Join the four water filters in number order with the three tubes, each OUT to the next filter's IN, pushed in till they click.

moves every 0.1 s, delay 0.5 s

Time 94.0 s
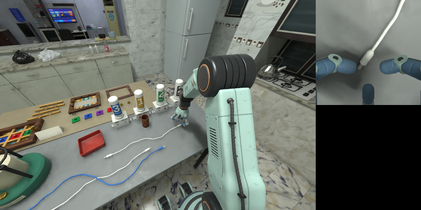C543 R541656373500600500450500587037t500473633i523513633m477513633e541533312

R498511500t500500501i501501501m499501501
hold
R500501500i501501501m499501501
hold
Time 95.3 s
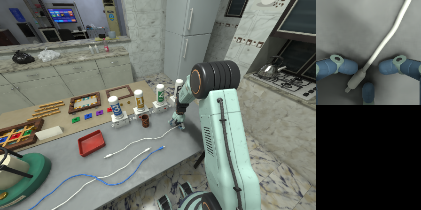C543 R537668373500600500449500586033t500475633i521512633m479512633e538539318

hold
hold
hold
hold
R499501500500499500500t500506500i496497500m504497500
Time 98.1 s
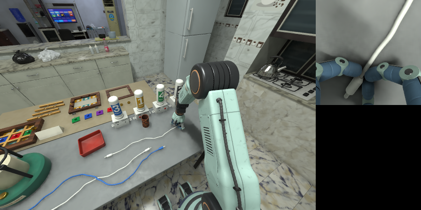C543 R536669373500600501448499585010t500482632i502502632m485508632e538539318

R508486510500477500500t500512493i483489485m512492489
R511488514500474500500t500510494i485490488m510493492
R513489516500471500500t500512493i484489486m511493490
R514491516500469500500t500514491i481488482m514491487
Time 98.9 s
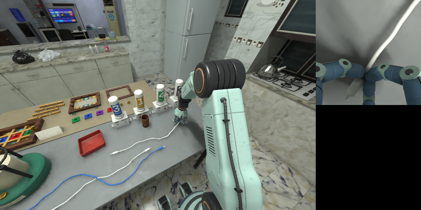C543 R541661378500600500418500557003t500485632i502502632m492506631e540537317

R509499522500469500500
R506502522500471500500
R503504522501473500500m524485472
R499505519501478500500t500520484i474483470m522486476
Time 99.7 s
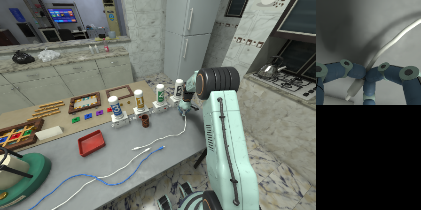C543 R551658395500600500406500467001t500487632i502503632m492506631e546545324

Rt500512492
R500500500m512492489
hold
R500500501
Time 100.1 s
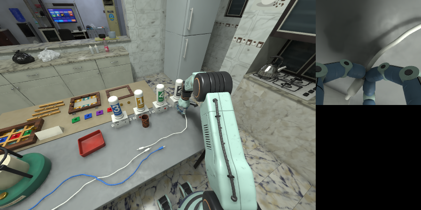C543 R550660401500600500414500448002t500487633i502503633m492506632e546551328

R496500510500498500500
R492499520500497500500
R492500519500498500500
R495500512
R497500507
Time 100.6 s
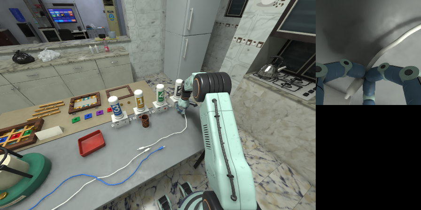C543 R549660402500600500414500448002t500486633i502503633m492506632e545552329

R498500505
R498500504
R498500504500499500500
R498500504500496500500
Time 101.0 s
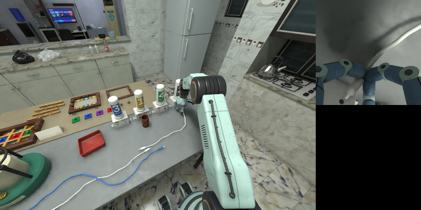C543 R547660408500600500416500446002t500486633i502503633m492506632e545557332

R497500502500492500500
R497499501501489500500t500514490i481487482m514491486
R496499501501488500500t500517488i479486478m517489483
R497499501500491500500t500519485i476484474m520488479
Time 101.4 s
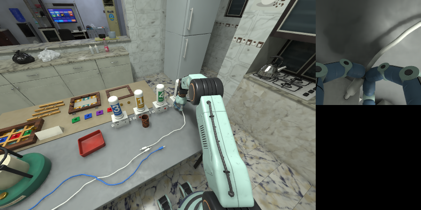C543 R546660411500600500416500446002t500486633i502503633m492506632e544560333

Rt500521483i474483470m522487476
Rt500523481i472482466m524485472
Rt500523480i472482464m525485471
Rt500523480
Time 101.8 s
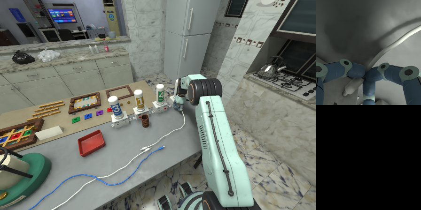C543 R545660411500600500422500437002t500486633i502503633m492506632e544560334

R497499504
R495499507
R494500509t500523480m525485470
R494500510
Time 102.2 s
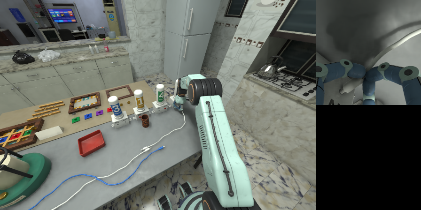C543 R544660411500600500427500432002t500487633i502503633m492505632e544560334

R494500510
R493499511
R492499513
R491499515
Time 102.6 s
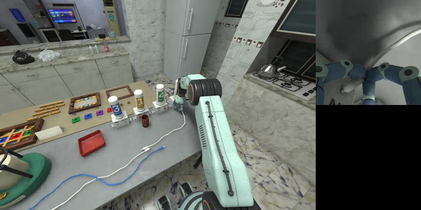C543 R544660412500600500427500432001t500487633i502503633m492505632e543561334

R491500513t500523480
R490499513
R490500513
R491500512
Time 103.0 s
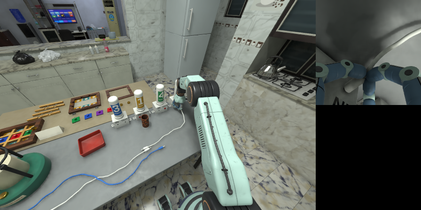C542 R543660415500600500427500432001t500488633i502504633m493506632e543564336

R493500507
R496500501
R497500497
R498500495500499500500
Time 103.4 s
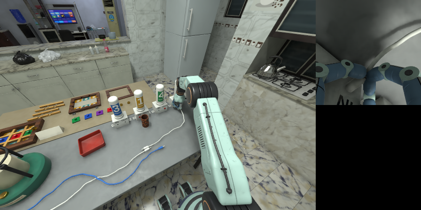C542 R543660416500600499426500432001t500488633i502504633m493506632e543566337

R498500496
hold
R499500498
hold
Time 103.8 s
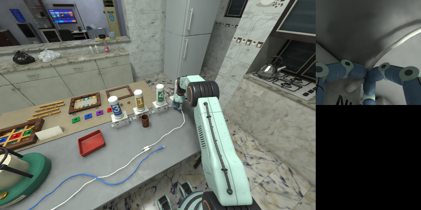C543 R543660415500600501426500432001t500488633i502504633m493506632e543564335

R500500500500500500500
hold
hold
hold
R500500500
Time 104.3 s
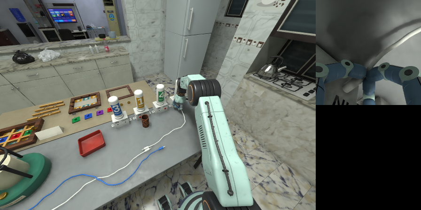C543 R544660413500600501427500432001t500488633i502503633m493505632e543562334

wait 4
R500500498500503500500t500521483i474483468m523486473
R499500497500506500500t500509491i489491485m511493486
R499500497499507500500t500493498i511504497m493503497
R500500497499508500500t500486501i521510500m484508501
R501499498500508500500t500485503i524511502
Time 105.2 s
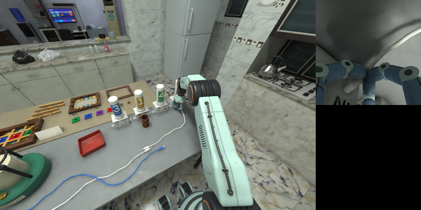C543 R544660414500600501427500432001t500488632i502503633m493505632e544562334

R501499499501508500500t500490502
R500500499500507500500t500497500i506503501
R500498499500506500500t500501499
R502490496i499500500
